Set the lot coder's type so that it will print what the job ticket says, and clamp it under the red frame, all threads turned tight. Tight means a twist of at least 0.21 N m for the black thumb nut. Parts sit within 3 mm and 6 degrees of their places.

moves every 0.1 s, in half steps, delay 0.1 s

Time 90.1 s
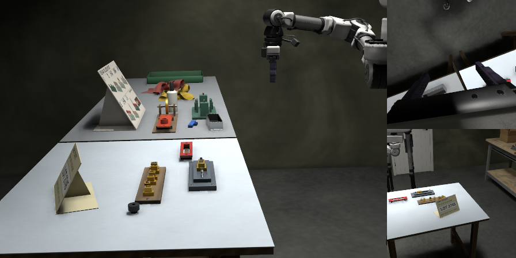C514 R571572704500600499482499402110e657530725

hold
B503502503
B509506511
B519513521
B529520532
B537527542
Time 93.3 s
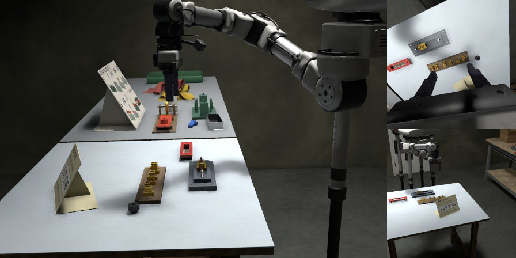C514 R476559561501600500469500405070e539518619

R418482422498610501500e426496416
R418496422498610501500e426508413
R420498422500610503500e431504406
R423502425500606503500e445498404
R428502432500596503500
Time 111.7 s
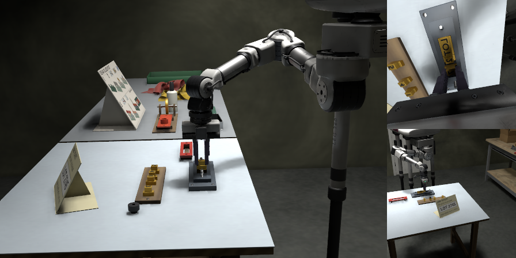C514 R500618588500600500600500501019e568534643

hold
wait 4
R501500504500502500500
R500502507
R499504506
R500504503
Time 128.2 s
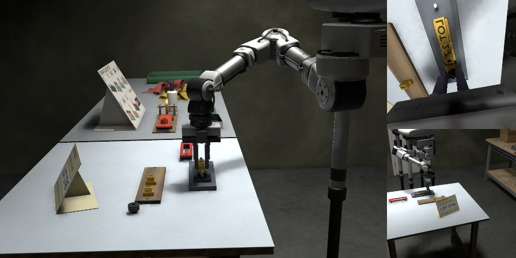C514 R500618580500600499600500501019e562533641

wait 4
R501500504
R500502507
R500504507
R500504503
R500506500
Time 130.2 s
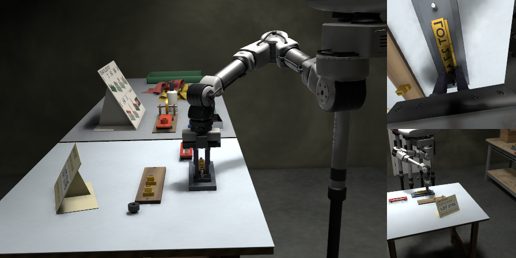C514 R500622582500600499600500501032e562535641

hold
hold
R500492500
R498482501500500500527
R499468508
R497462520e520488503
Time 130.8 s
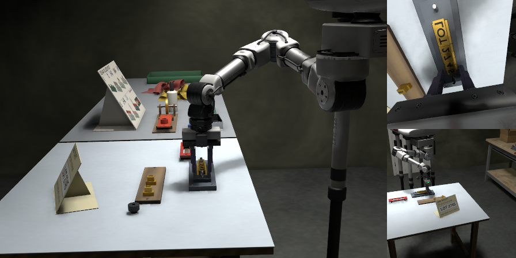C514 R500620582500600499600500501035e563533641

R493472548e532496509
R487488574e539502513
R484498596e539510513
R482500605e539512513
R482500607e535510511
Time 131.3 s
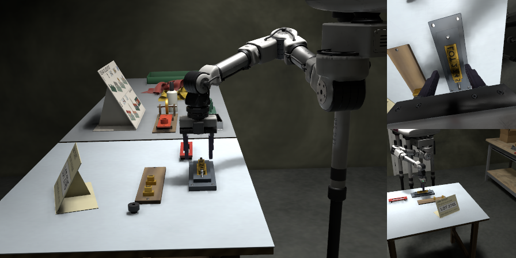C514 R497615599500600499600500501062e573534644

R482498607e526512508
R482500607e520514507
R482500607503500500500e515516507
R481500606
R481500606
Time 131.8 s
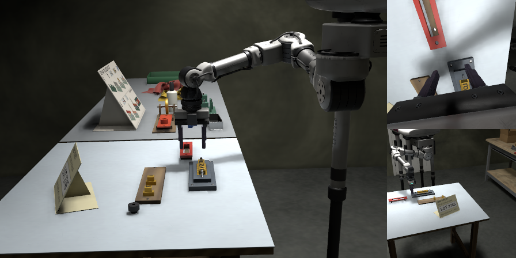C514 R492615627500600499600500501062e578538646

R482502607
R482508605
R485518588
R488528568
R491526539
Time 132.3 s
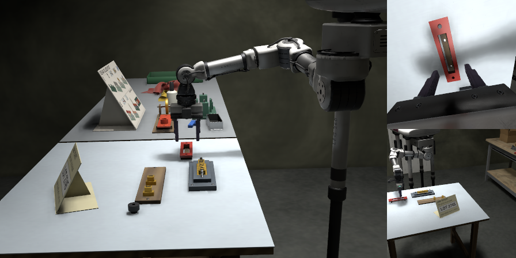C514 R487617652500600499600500501062e576543647

R496518515
R500508503
hold
hold
hold
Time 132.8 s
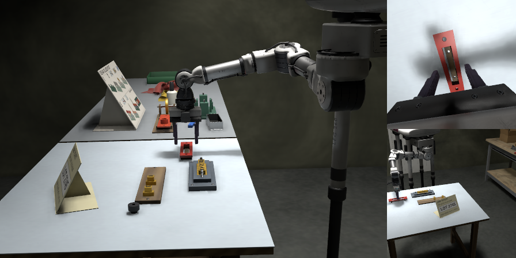C514 R487621656500600499600500501062e575545647

hold
R500502500
R499506498
R500514497
R502518499
R501522502
R498522501
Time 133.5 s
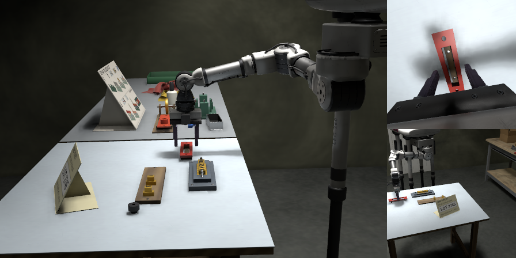C514 R487624656500600499600500501062e575546647

R499516498
R500508500
hold
hold
R500500500500500500460
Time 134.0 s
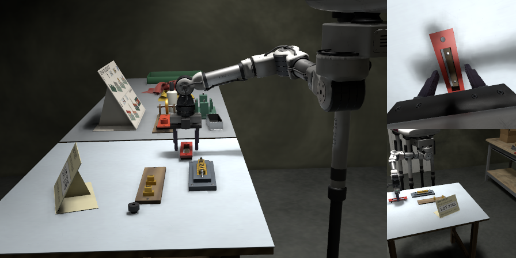C514 R487627656500600499600500501062e574547647

R500500500500500500460
R500500500500500500460
R500500500500500500460
R500500500500500500460
R500500500500500500490
R500500500500500500490
R500500500500500500490
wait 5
R499490498
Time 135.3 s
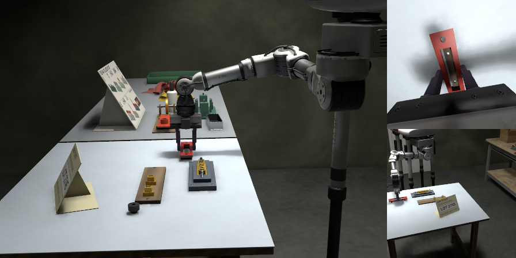C514 R487627656500600499600500501043e574547647

R499478498
R500454500
R502438493
R506440471
R511458445
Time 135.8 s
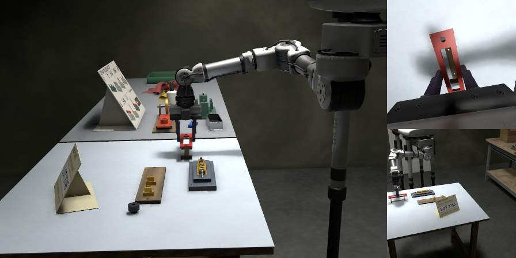C514 R487615653500600500600500501043e576541647

R518478417
R521492397
R522500387e509488498
R522500385
R523502386
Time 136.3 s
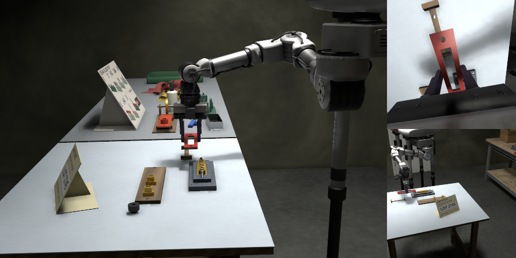C514 R493613628500600500600500501043e579536646

R523500386
R522500385
R523500389
R520504406
R516510427497500500500
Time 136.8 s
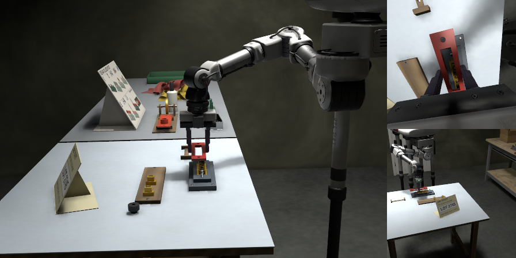C514 R499613599500600500600500501043e574531643

R508514457
R503514483
R500510497
hold
hold
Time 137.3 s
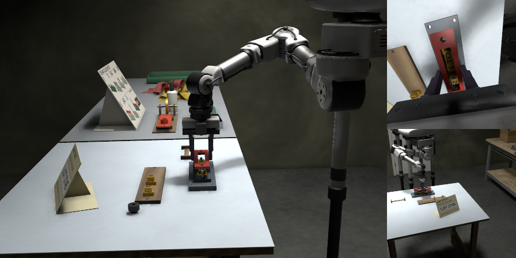C514 R500616594500600499600500501043e571532643

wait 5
R498500501
R498504501
R500506500
R500508500
R500508500
R500510500
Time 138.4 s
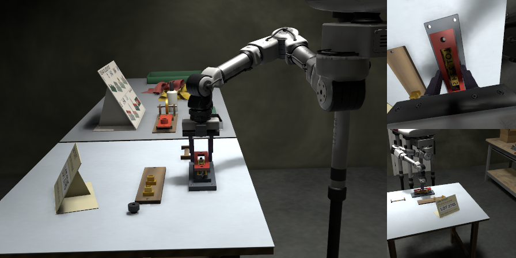C514 R500617594500600499600500501043e571533643

R500510500
R500508500
R500508500
R500508500
R500514500
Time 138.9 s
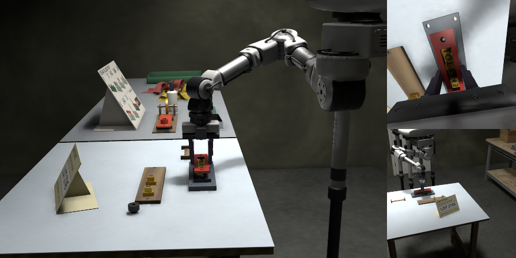C514 R500620594500600499600500501043e570534644

R500514500
R501512502
R500508500
R500504500
hold
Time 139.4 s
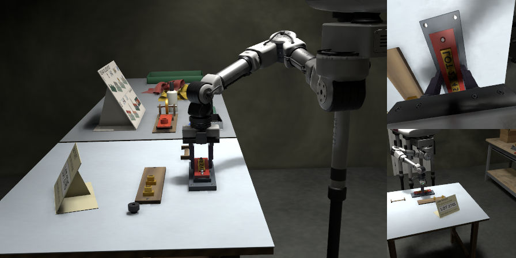C514 R500623594500600499600500501043e570535644

R500500500
hold
hold
R500500500500500500519
hold
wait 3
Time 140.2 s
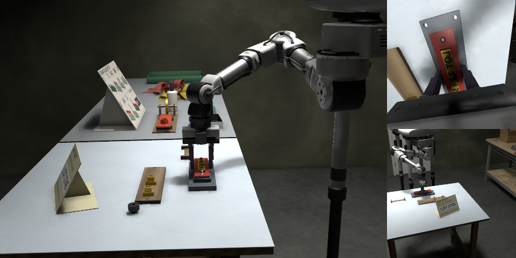C514 R500623594500600499600500501060e570535644

hold
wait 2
R500490500
R500478500500500500484e506496501
R499466498500498500500
R498462494500490500500
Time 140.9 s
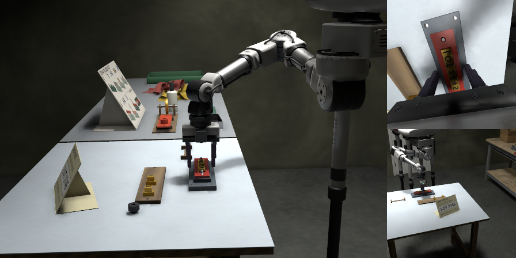C514 R500619594500600499600500501062e571534644

R487472482500464500500
R478486469502434499500
R468498456502408499500
R463500450502394499500
R463500446500386500500
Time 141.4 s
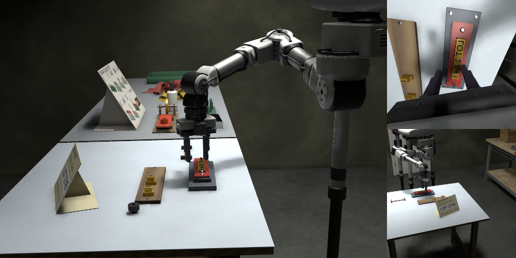C514 R494615587501600500586500551046e561535641

R461500444500384500500
R461500444501384502500e442526478
R460500445501386502500e441526474
R461500447500386500500e442524471
R461500447502384499500
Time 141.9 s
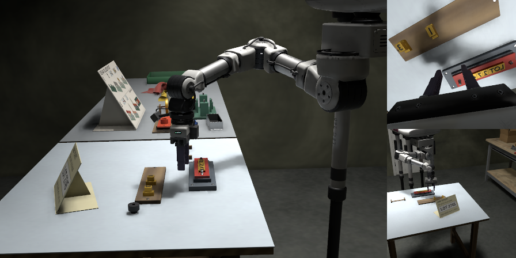C514 R484615572500600500499500600046e545541634

R461500447501384502500
R461500444501384502500
R461500444500386500500
R461498444500386500500
R461500447500384500500
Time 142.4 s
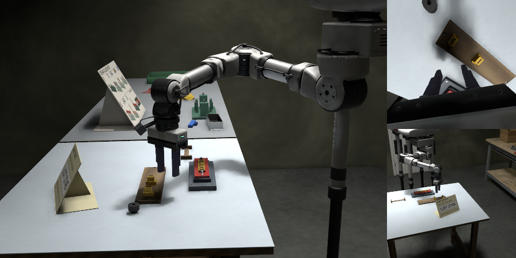C514 R474615558500600500413500549046e531545624

R461500447501384502500
R461500444500384500500
R461498444500384500500
R463500446500384500500
R463500446500386500500
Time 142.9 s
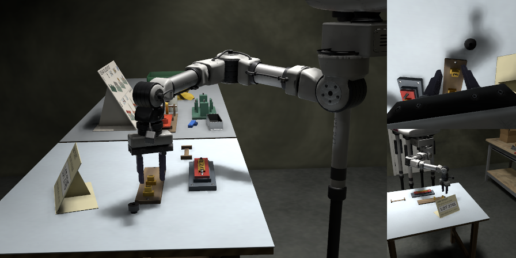C514 R464615543500600500414500448046e520549612

R463504446500388500500
R465508452501396502500
R474522465501422502500
R485532479500452500500
R493530490500478500500
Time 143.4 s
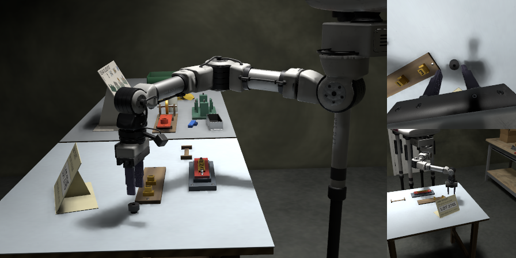C514 R456618532501600499483500401046e513553601

R498520497
hold
hold
hold
hold
hold
